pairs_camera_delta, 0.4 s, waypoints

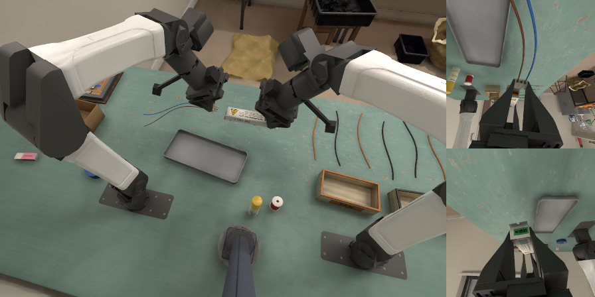R 132 -73 624, -47 24 85, -25 89 -39, 31. L -38 -119 648, 54 46 71, 26 -89 38, 21. Camera 1450, 0 -52 -86

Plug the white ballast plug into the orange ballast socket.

R: grip=-10 | L: position x=+12 y=+8 z=-7 rotation rx=-0.8 ry=-0.4 rz=-0.3 grip=-10
